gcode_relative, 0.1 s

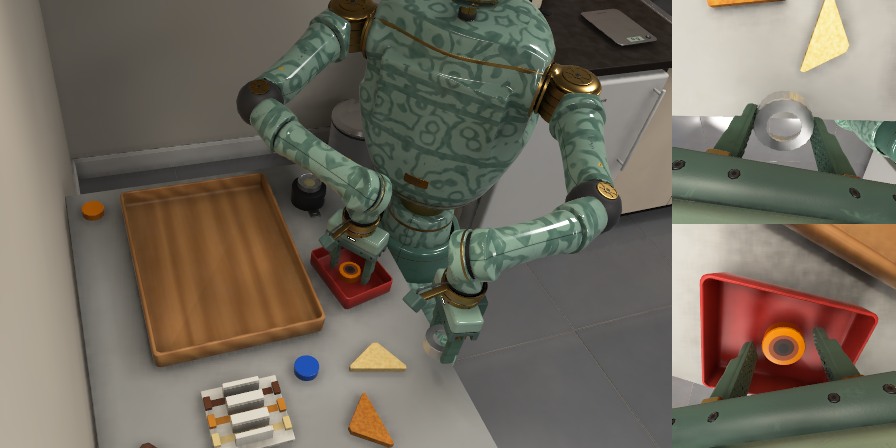R 478 -18 881, 1 -1 -100, -11 -99 1, 62. L 624 207 977, 1 0 -100, -83 -56 0, 58. Base. Camera 1362 246 1891, -68 -24 -70, -43 89 12

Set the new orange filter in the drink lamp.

T1 G91 G1 X0.0 Y0.0 Z0.0 A0.0 B0.0 C0.0 S71.7
T2 G91 G1 X0.0 Y0.0 Z0.0 A0.0 B0.0 C0.0 S34.9
